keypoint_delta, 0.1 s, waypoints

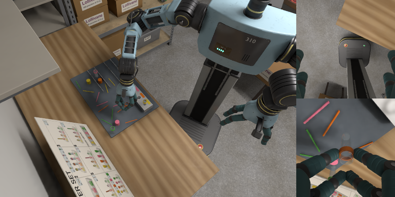R -75 872 499, -6 94 -34, 98 0 -19, 16, tips 19 -15 131, 19 17 131, -19 6 131, -19 -6 130. L 332 594 270, 0 100 0, -88 0 48, 112, tips 19 66 131, 19 -66 131, -19 -66 131, -19 66 131. Base. Camera 965, 3 85 53, 100 -4 0

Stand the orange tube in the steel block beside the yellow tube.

R531487529501500506471500504t500509497i500486495m500488494r500512495 L501500501499499499499499499 B501501500
